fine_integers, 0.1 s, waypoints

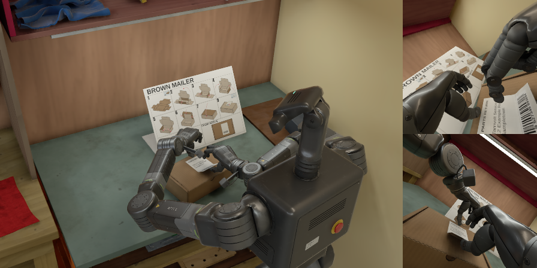R 477 -68 964, 68 4 -73, 73 -1 68, 36, tips 15 18 124, 23 69 125, 6 69 125, -10 40 66, -22 39 59. L 587 -84 954, 22 -41 -89, -43 77 -46, 51, tips 17 -14 125, 21 -80 125, 4 -80 125, -12 -81 122, -28 -83 109. Base. Camera -569 805 2097, 63 -50 -59, -61 -80 3
47745,-6811,96367,17925,17935,7500,3589,1549,1791,12415,2338,6888,12515,615,6872,12532,-983,4027,6582,-2169,3885,5931,58695,-8406,95394,-7362,28473,-7031,5093,1744,-1412,12483,2120,-7994,12547,415,-8016,12517,-1230,-8056,12165,-2781,-8279,10906,0,0,0

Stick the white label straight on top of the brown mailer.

46973,-7745,96661,17920,18987,6612,4075,1527,1475,12410,2338,7488,12515,615,7471,12532,-992,4083,6515,-2103,3963,5850,58385,-8278,95706,-7379,28429,-7094,5527,1269,-868,12490,2117,-8041,12548,394,-7959,12511,-1229,-8072,12167,-2776,-8295,10904,49,-59,-5
